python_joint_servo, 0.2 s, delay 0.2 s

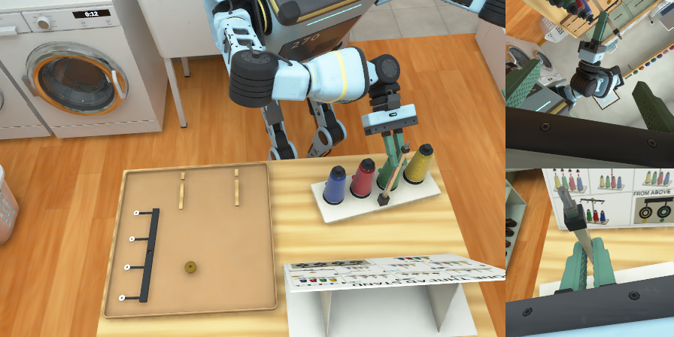R joints 138 20 -108 111 -131 88 108, 592 -85 204, 80 -18 -58, -21 -98 2, 9. L joints 116 28 -56 41 134 -105 52, 616 184 317, -27 -89 -38, 50 -46 73, 110. Torso joints 380. Base. Camera 954 -587 1008, -52 20 -83, 44 89 -6
right.servo_j([2.403, 0.355, -1.890, 1.940, -2.286, 1.527, 1.876])
right.gripper.move(0.009)
left.servo_j([2.021, 0.481, -0.976, 0.719, 2.335, -1.826, 0.908])
left.gripper.move(0.110)
torso.move(0.380)
base.move(0.000, 0.000, 0.000)

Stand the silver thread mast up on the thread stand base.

right.servo_j([2.371, 0.350, -1.939, 1.951, -2.341, 1.507, 1.936])
right.gripper.move(0.000)
left.servo_j([2.022, 0.482, -0.976, 0.721, 2.335, -1.826, 0.911])
